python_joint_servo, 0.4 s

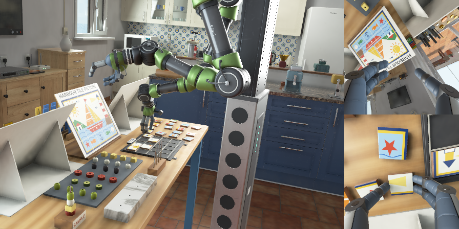R joints -10 5 67 -40 -80 -73, 458 -222 16, 0 1 -100, -6 100 1, 45, tips 0 -32 145, 12 30 146, -12 30 146. L joints -3 -35 141 -51 -45 -89, 433 264 366, 75 -3 -66, 39 82 42, 53, tips 0 36 145, 12 -35 147, -12 -34 146. Torso joints 813. Base. Camera -377 1320 588, 40 -88 -26, -90 -43 9
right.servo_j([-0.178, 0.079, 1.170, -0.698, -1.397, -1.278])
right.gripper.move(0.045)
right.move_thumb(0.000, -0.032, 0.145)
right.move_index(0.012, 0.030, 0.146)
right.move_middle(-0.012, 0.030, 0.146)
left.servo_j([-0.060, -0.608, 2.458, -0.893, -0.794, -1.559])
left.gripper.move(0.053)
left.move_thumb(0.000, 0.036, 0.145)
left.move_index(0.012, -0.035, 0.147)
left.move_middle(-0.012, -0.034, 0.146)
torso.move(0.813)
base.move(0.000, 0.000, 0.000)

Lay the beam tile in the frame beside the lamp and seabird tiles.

right.servo_j([-0.178, 0.058, 1.248, -0.690, -1.441, -1.316])
right.gripper.move(0.030)
right.move_thumb(0.000, -0.028, 0.144)
right.move_index(0.012, 0.027, 0.146)
right.move_middle(-0.012, 0.028, 0.146)
left.gripper.move(0.054)
left.move_index(0.012, -0.036, 0.146)
